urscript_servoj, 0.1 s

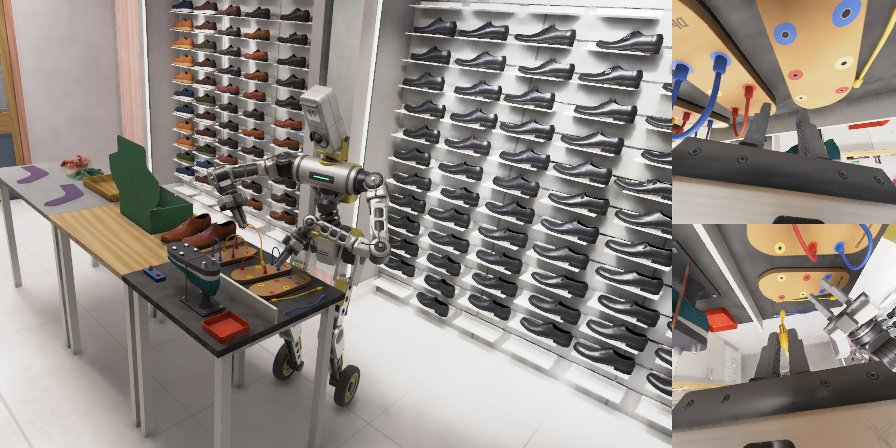R joints 66 54 -55 106 101 -75 -32, 454 -141 243, 11 61 -79, -98 18 0, 11. L joints 44 28 -74 123 23 -76 31, 387 -17 89, 50 -39 -78, 76 62 18, 33. Torso joints 435. Base. Camera 1879 913 944, -85 -39 -36, -45 89 10
servoj([1.1518, 0.9434, -0.9672, 1.8551, 1.7565, -1.3132, -0.5663]) # right
rq_move(228) # right
servoj([0.7630, 0.4840, -1.2975, 2.1497, 0.3964, -1.3333, 0.5341]) # left
rq_move(178) # left
set_torso([0.435])
set_base([0.000, 0.000, 0.0000])

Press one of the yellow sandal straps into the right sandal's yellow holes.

servoj([0.9768, 0.9646, -0.9590, 1.8522, 1.7682, -1.1426, -0.7069]) # right
rq_move(255) # right
servoj([0.7528, 0.4619, -1.2996, 2.1504, 0.3446, -1.3916, 0.5827]) # left
